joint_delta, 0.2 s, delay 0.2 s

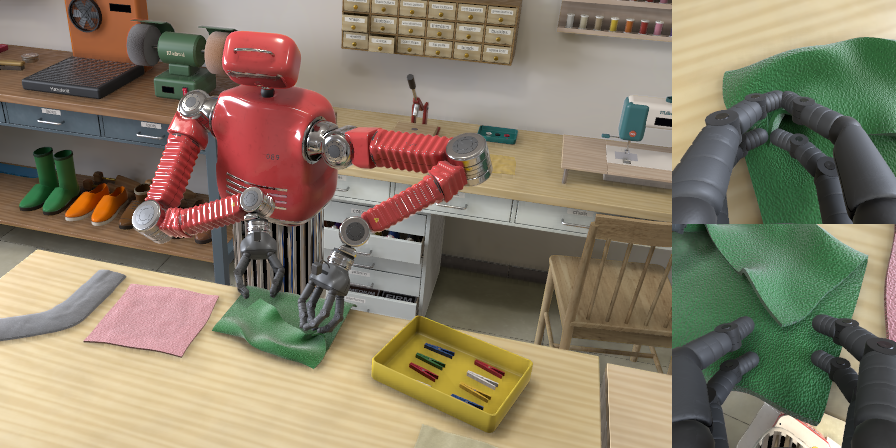R joints 53 -2 -83 116 9 -93 152, 383 199 29, 61 43 -67, 57 -82 0, 49, tips 18 -33 146, 18 32 147, -18 34 147, -18 -33 146. L joints 12 101 -30 134 46 -36 146, 456 390 48, 65 -11 -75, -18 -98 0, 0, tips 19 3 147, 18 -6 148, -18 -22 144, -18 -5 143. Torso joints 398. Camera 1613 1100 1074, -76 -43 -49, -50 87 2

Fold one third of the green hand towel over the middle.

R499501499498499503500500t500500500i500500500m500499500r500499500 L499499501499501500499500t500469479i500545466m500531486r500471477
